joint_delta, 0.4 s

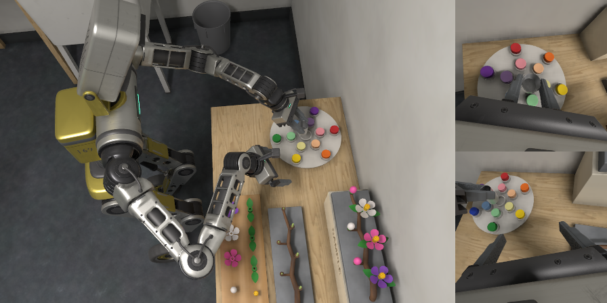R joints 65 59 -73 123 -134 67 54, 490 -192 908, 63 16 -76, 24 -97 0, 110. L joints 60 6 -57 73 -143 67 23, 610 -49 885, 56 -34 -76, -52 -85 0, 35. Torso joints 368. Base. Camera 327 -695 2066, 1 46 -89, 98 -18 -8

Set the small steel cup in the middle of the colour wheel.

R481572512600503505518500 L502481496439499458479495 B500500500
